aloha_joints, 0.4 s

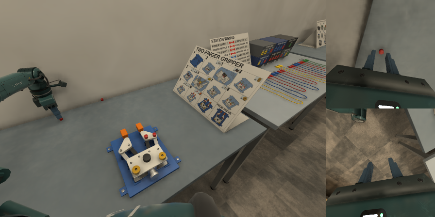R joints 103 77 -88 117 -81 102 -69, 370 -350 199, 0 0 -100, 94 34 0, 44. L joints 80 66 -92 40 -84 79 -60, 451 650 35, 0 0 -100, -56 -83 0, 29. Torso joints 347. Base. Head 15 40. Camera 112 21 485, 74 19 -65, 25 -97 0
[1.396, 1.146, -1.612, 0.704, -1.464, 1.387, -1.044, 0.26, 1.792, 1.347, -1.529, 2.044, -1.407, 1.780, -1.206, 0.40, 0.347, 0.000, 0.000, 0.000, 0.255, 0.701]

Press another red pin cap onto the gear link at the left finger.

[1.367, 1.145, -1.610, 0.709, -1.453, 1.362, -1.032, 0.26, 1.792, 1.347, -1.529, 2.044, -1.407, 1.781, -1.206, 0.40, 0.347, 0.000, 0.000, 0.000, 0.254, 0.701]
